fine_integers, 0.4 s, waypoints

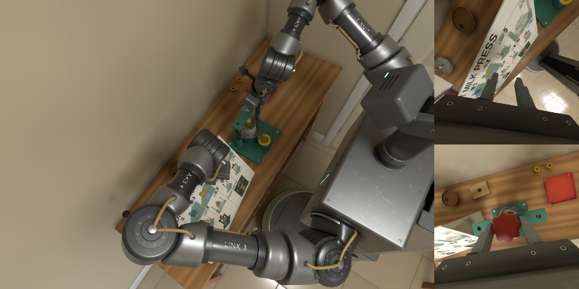R 486 -110 1132, 35 0 -94, -1 -100 0, 53. L 425 200 1131, 0 0 -100, -89 -45 0, 35. Base. Camera 191 359 1993, 32 -28 -91, -82 -56 -11
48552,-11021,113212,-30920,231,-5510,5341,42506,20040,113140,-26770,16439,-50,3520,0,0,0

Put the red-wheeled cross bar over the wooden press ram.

48458,-10989,112259,-30918,232,-5512,4556,42493,20025,113146,-26765,16435,-70,3520,-14,0,0
